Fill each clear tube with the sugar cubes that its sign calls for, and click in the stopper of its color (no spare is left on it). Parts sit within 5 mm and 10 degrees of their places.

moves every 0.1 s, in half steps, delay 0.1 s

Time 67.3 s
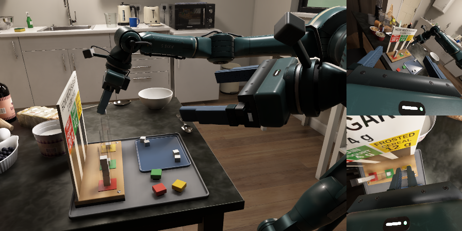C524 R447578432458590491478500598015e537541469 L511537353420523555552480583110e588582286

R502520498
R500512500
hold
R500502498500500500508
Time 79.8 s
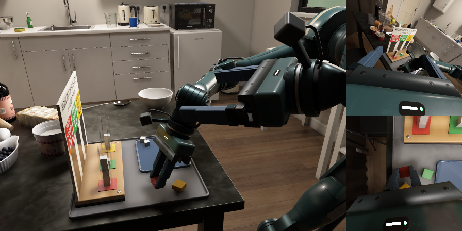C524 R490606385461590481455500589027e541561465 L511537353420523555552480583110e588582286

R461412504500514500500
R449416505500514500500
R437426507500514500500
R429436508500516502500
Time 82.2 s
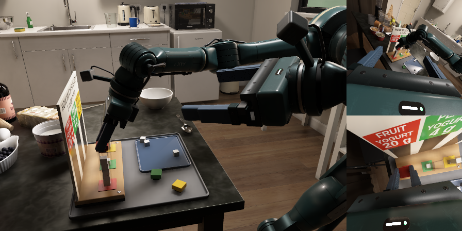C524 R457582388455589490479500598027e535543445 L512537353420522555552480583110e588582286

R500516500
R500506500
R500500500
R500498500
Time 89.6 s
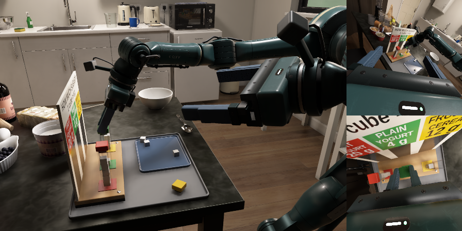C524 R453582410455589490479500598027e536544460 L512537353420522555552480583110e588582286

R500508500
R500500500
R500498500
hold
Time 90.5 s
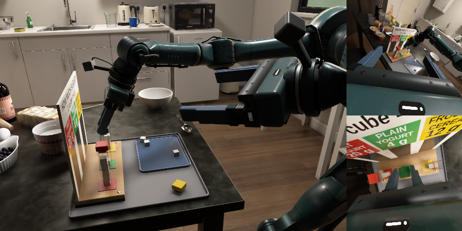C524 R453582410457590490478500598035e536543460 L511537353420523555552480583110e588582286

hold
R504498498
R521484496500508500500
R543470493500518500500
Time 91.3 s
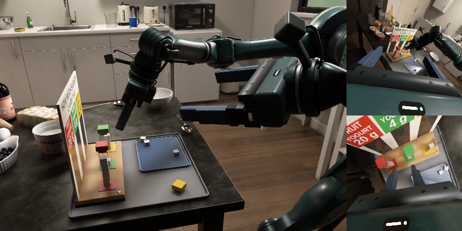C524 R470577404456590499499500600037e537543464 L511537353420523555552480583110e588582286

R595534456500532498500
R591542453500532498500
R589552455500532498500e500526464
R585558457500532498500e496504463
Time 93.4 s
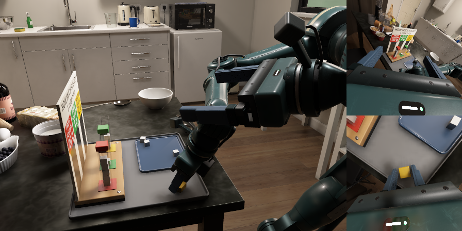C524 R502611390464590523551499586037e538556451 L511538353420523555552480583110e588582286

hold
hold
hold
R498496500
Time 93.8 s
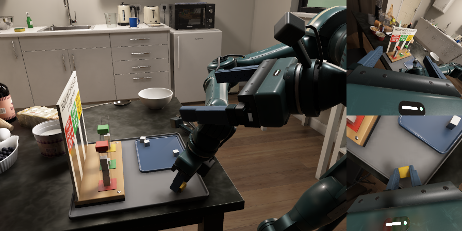C524 R503611390464590523551499586027e538556451 L511537353420523555552480583110e588582286

R496472504500494500500
R489446509500488502500
R472426521500482502500
R456418534500476500500
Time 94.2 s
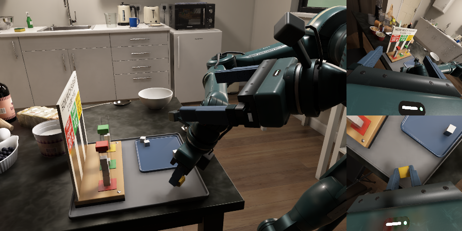C524 R501606391462590521547499588027e537553453 L511537353420523555552480583110e588582286

R443422546498472498500
R436432554498472500500
R429442559500472502500
R425450560500472502500
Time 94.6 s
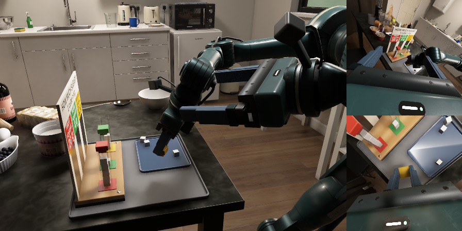C524 R490589400459590513529500596027e537543465 L511537353420523555552480583110e588582286

R423456562500472500500
R421462564500470500500
R419468566500470502500
R419474566500472502500
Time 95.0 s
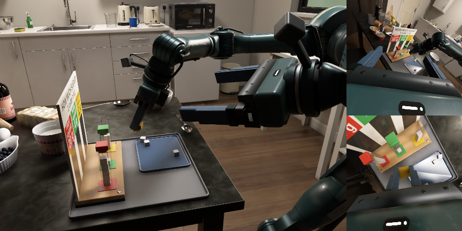C524 R475580412458590505511500599027e539537474 L511538353420523555552480583110e588582286

R419484566502472500500
R419490562502472502500
R435502547500476502500
R454512531500482502500
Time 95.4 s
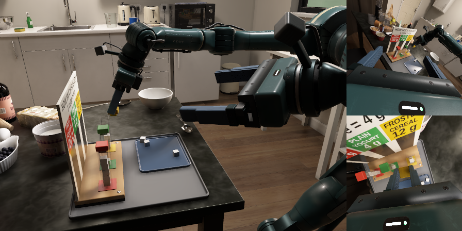C524 R457576426458591495489500599027e539535474 L511538353420523555552480583110e588582286

R474514513
R490508503502498500500
R498504500
hold
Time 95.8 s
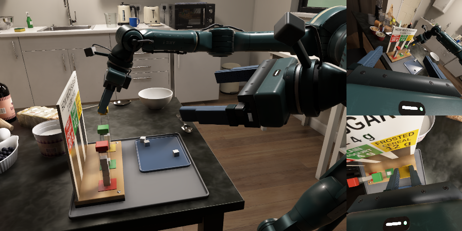C524 R448577432458590491479500598027e538536471 L511538353420523555552480583110e588582286

hold
hold
R502510500
R502518500
R502520500500498500500
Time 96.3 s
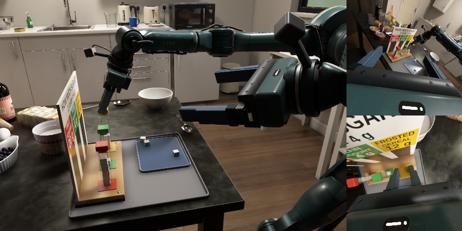C524 R448578432458590491479500598027e538536471 L511537353420523555552480583110e588582286

R500516500
R500518500
R500522500
R500528500
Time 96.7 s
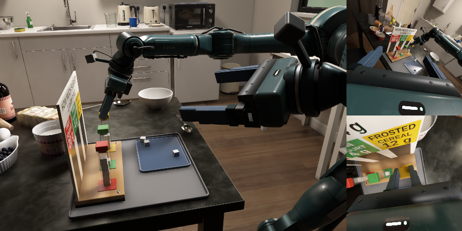C524 R448582432457590491478500598027e538538472 L512537353420523555552480583110e588582286

R500536500
R500538500
R500540500
R502528500
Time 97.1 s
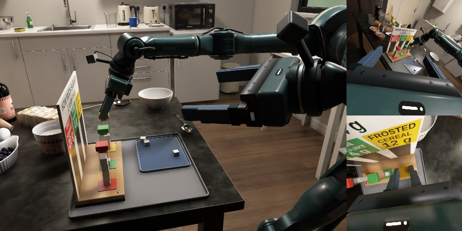C524 R448582432456589490478500598027e538538472 L512537353420522555552480583110e588582286

R502514500
R502506500
R500498500
R500496500
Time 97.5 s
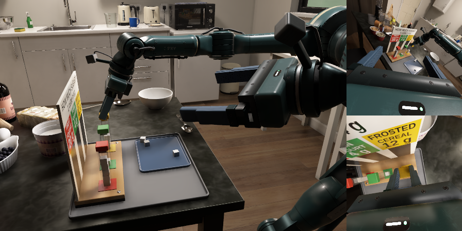C524 R448582432457590491478500598027e538538472 L512538353420523555552480583110e588582286

hold
hold
R500498500
R500500500500500498510
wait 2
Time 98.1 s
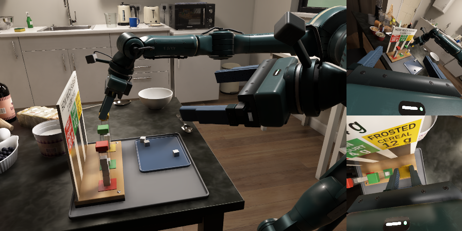C524 R448582432457590491478500598027e538538472 L511537353420523555552480583110e588582286

hold
R504496500500500500533
R514480501
R530460503
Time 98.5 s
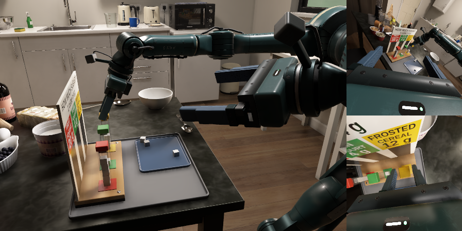C524 R448582432458590491478500598041e538538472 L511537353420523555552480583110e588582286

R554450506500500502500
R574452506
R588464505498500502500
R594476504498500504500
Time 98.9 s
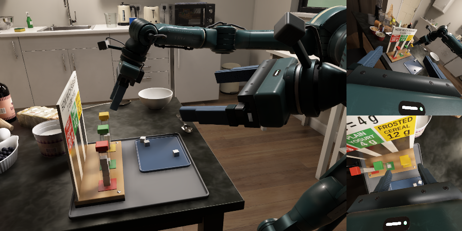C524 R459572433456589491478499598070e543535483 L511537353420523555552480583110e588582286

R598488506
R596492508500500502500
R574496506
R548498505500500500500
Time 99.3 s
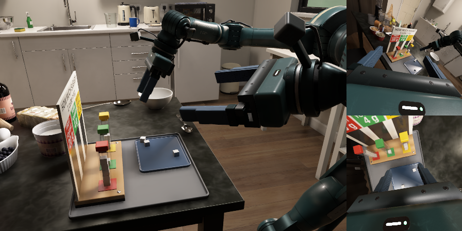C524 R477568434454588490478500598070e552535497 L511537353420523555552480583110e588582286

R522500502
hold
hold
R500500500
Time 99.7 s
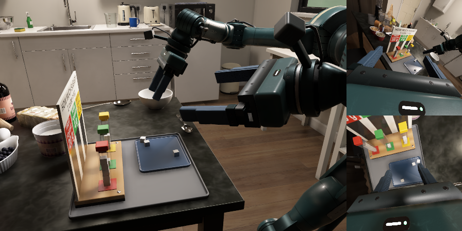C524 R486567435453588490478499598070e555535501 L511538353420523555552480583110e588582286

hold
hold
hold
hold
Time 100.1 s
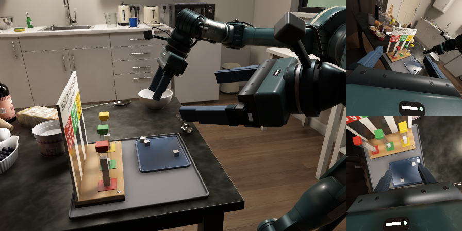C524 R486567435453588490478499598070e555535501 L511537353420523555552480583110e588582286

hold
hold
hold
hold
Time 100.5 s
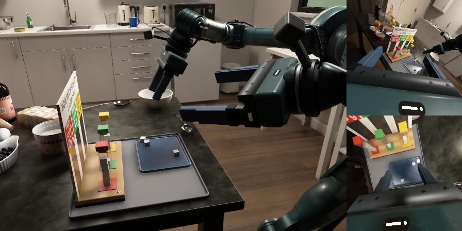C524 R486567435453588490478499598070e555535501 L511537353420523555552480583110e588582286

done
